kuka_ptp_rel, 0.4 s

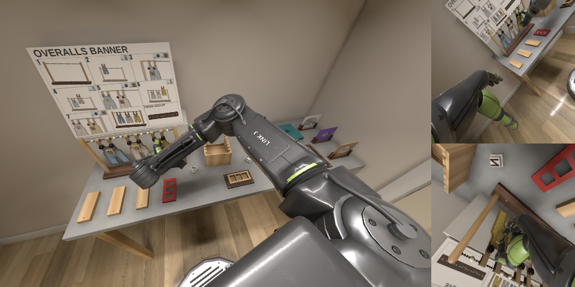R joints 92 7 -118 94 31 -86 -60, 592 -50 140, 95 -27 15, 15 -3 -99, 12, tips 18 28 107, 17 65 108, 6 45 62, -10 42 56, -22 41 51. L joints 137 107 -108 105 106 -88 -32, 328 483 239, 0 -1 -100, -81 58 -1, 96, tips 15 12 123, 21 -106 124, 4 -106 125, -13 -107 122, -28 -104 102. Torso joints 441. Base. Head -30 44. Camera 94 -37 565, 62 -36 -69, -49 -87 0

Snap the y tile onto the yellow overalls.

R: PTP_REL {A1 -4.07, A2 -0.48, A3 -0.72, A4 -3.29, A5 -10.50, A6 -2.35, A7 0.93}
R: GRIP(0.0)
L: PTP_REL {A1 0.48, A2 -0.03, A3 -0.25, A4 -0.03, A5 -0.07, A6 -0.22, A7 0.11}
